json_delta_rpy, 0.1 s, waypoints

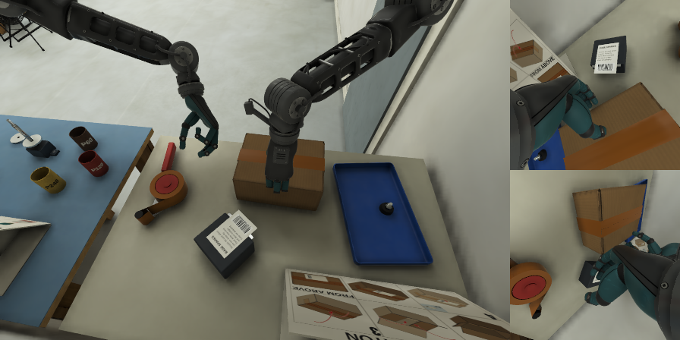R 189 -182 998, 64 -53 -56, 24 83 -51, 36, tips 15 21 125, 24 72 125, 6 72 125, -10 41 66. L 274 30 957, -38 10 -92, -88 26 40, 49, tips 15 -14 125, 21 -79 125, 4 -78 125, -12 -80 122. Base. Camera 636 -54 1482, -58 5 -81, 14 99 -4

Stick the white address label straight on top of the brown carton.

{"right": {"position": {"x": 65.9, "y": 77.3, "z": 13.3}, "rotation": {"roll": -21.1, "pitch": 3.8, "yaw": 4.4}, "thumb": {"thumb_x": -0.1, "thumb_y": 0.3, "thumb_z": 0.0}, "middle": {"middle_x": -0.1, "middle_y": -0.8, "middle_z": 0.0}, "ring": {"ring_x": 0.0, "ring_y": 0.0, "ring_z": -0.9}}, "left": {"position": {"x": -56.1, "y": 74.5, "z": 29.0}, "rotation": {"roll": -10.9, "pitch": -15.6, "yaw": -4.6}, "thumb": {"thumb_x": 0.2, "thumb_y": -0.7, "thumb_z": 0.0}, "index": {"index_x": 0.0, "index_y": -1.0, "index_z": 0.0}, "middle": {"middle_x": 0.0, "middle_y": -1.0, "middle_z": 0.0}, "ring": {"ring_x": 0.1, "ring_y": 0.9, "ring_z": 0.0}}, "base": {"forward": 0.0, "left": -0.1, "turn_left": 0.0}}
